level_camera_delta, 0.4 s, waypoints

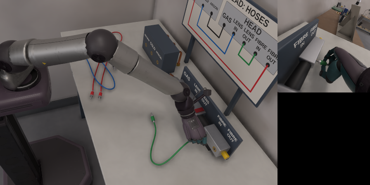R 322 832 519, 28 95 11, 35 0 -94, 3, tips 17 34 106, 19 58 109, 6 46 62, -10 43 56, -22 42 51. Base. Camera 874, 6 74 67, 100 -9 0

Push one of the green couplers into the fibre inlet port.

R511499508500506500497t502516492i503483489m500499500r500500500l500500500 B500500500
